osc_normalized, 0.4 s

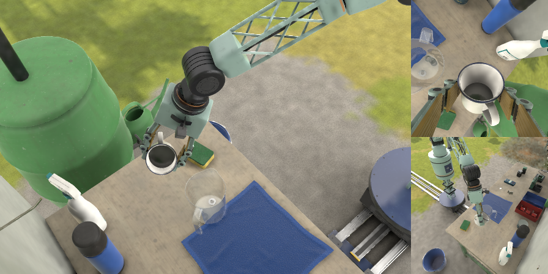R 1085 -476 219, 38 -17 -91, 56 -74 37, 79. Camera 1305 96 1180, -31 -47 -83, -79 62 -6

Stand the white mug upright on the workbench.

[0.260, -0.244, -0.210, 0.406, -0.202, -0.056, 0.23]
